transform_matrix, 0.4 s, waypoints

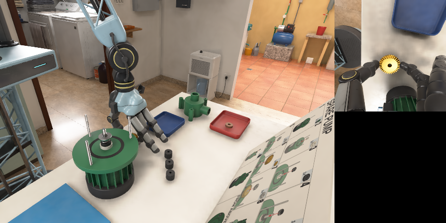R 588 86 29, 2 0 -100, 99 -13 2, 53, tips 0 -41 176, 30 119 162, 0 35 178, -30 121 160. Base. Camera 896 -412 467, -29 81 -51, 94 35 3
matrix: 0.131 0.991 0.024 0.588 0.991 -0.131 -0.003 0.086 0.000 0.025 -1.000 0.029; gripper: 0.053; thumb: 0.000 -0.041 0.176; index: 0.030 0.119 0.162; middle: 0.000 0.035 0.178; ring: -0.030 0.121 0.160
base: 0.000 0.000 0.000

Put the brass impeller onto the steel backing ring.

matrix: 0.131 0.991 0.024 0.587 0.991 -0.131 -0.003 0.086 0.000 0.024 -1.000 0.043; gripper: 0.037; thumb: 0.000 -0.029 0.174; index: 0.030 0.109 0.169; middle: 0.000 0.020 0.175; ring: -0.030 0.110 0.169
